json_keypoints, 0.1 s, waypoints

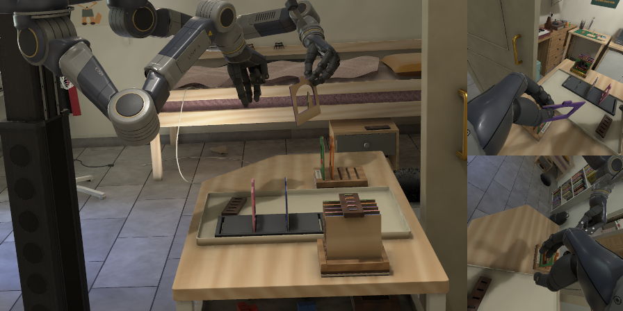R 459 22 1087, 18 -1 -98, 5 100 0, 36, tips 14 21 125, 24 72 126, 6 72 125, -10 40 65, -22 40 59. L 567 208 1099, -21 -65 -73, -94 34 -3, 0, tips 15 -38 125, 24 -52 126, 7 -54 125, -10 -43 56, -22 -42 50. Base. Camera 1021 -1679 1446, -32 91 -27, 95 32 -6
{"right": {"points": [437.1, 23.0, 1204.6, 457.6, -5.7, 1086.5, 460.2, 50.2, 1086.7], "thumb": [14.5, 21.1, 124.6], "index": [24.2, 72.2, 125.9], "middle": [6.1, 71.9, 125.2], "ring": [-9.8, 40.1, 65.4], "little": [-21.9, 39.7, 58.6]}, "left": {"points": [592.5, 286.1, 1186.6, 558.1, 211.5, 1098.6, 576.9, 204.7, 1099.3], "thumb": [14.7, -38.5, 124.8], "index": [23.9, -52.3, 125.8], "middle": [6.8, -54.1, 125.0], "ring": [-10.0, -43.1, 55.6], "little": [-21.7, -41.6, 50.5]}, "base": [0.0, 0.0, 0.000]}

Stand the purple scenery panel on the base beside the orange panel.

{"right": {"points": [456.2, -10.3, 1185.5, 462.3, -41.8, 1066.5, 481.2, 10.7, 1066.7], "thumb": [14.6, 21.2, 124.7], "middle": [6.1, 72.0, 125.2], "ring": [-9.8, 40.1, 66.0], "little": [-20.7, 38.7, 59.9]}, "left": {"points": [593.4, 302.3, 1177.4, 581.2, 216.6, 1093.7, 601.1, 215.7, 1094.2], "thumb": [15.9, -48.4, 121.8], "index": [22.2, -46.8, 123.8], "middle": [6.3, -50.4, 123.2], "ring": [-10.1, -43.4, 55.4], "little": [-21.0, -40.7, 51.1]}, "base": [0.2, 0.6, 0.000]}
